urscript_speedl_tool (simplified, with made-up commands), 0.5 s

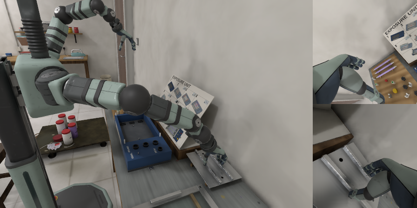R 267 521 544, 0 100 -1, 93 0 36, 62, tips 14 4 105, 17 79 107, 3 78 105, -11 78 102. L -175 110 1046, 0 100 0, -81 0 -59, 81, tips 13 10 103, 18 -89 104, 3 -89 105, -11 -90 102. Base. Camera 1376, 2 42 91, 100 -4 0

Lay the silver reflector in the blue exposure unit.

right: speedl(in_tool([0.000, 0.000, -0.018, 0.00, 0.00, 0.00]), a=5)
right: rq_move(106)
right: set_thumb([-0.004, -0.002, 0.000])
right: set_index([0.000, 0.000, 0.000])
right: set_middle([0.000, 0.000, 0.000])
right: set_ring([0.000, 0.000, 0.000])
left: speedl(in_tool([0.000, 0.000, 0.000, 0.00, 0.00, 0.00]), a=5)
left: rq_move(0)
left: set_thumb([0.000, 0.000, 0.000])
left: set_index([0.000, 0.000, 0.000])
left: set_middle([0.000, 0.000, 0.000])
left: set_ring([0.000, 0.000, 0.000])
set_base([0.000, 0.000, 0.000])
